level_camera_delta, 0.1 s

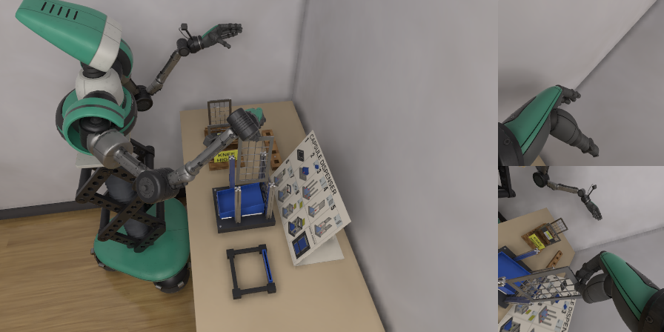R 39 750 778, 40 90 19, -23 -10 97, 0, tips 15 41 123, 24 52 125, 6 52 125, -10 43 56, -22 42 51. L -44 773 1406, 92 -3 -38, -36 28 -89, 96, tips 15 12 123, 21 -106 124, 4 -106 125, -13 -107 122, -28 -104 102. Base. Camera 1209, 2 75 66, 100 -3 0

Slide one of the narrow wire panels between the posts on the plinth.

R504517487499500500501t508546466i492471483m498476483r500499500l501500500 L500500500 B500500500
